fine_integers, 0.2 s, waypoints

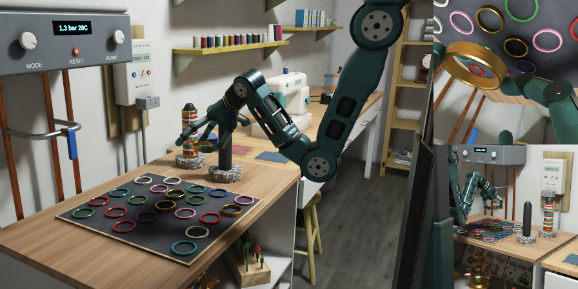R 497 -66 182, 51 10 -86, -27 96 -5, 88, tips 0 -70 152, 2 1 147, -73 42 153. Base. Camera 224 960 523, 21 -93 -30, -98 -22 0
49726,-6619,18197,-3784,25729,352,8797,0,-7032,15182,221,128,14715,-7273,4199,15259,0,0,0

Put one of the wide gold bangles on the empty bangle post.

47962,-15305,23022,-3813,25740,264,7246,0,-5148,15356,-815,-493,13902,-7268,4196,15261,-73,0,-3
